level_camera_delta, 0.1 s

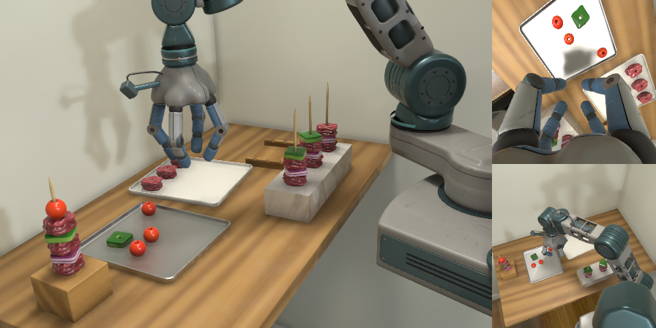R -118 360 890, 1 100 0, 22 0 98, 46, tips 0 -33 157, 32 0 158, 0 32 158, -32 0 158. Base. Camera 507, -2 40 92, 100 5 0

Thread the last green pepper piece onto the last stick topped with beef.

R453524477500507501499t500500499i500500500m500500500r500500500 B500500500
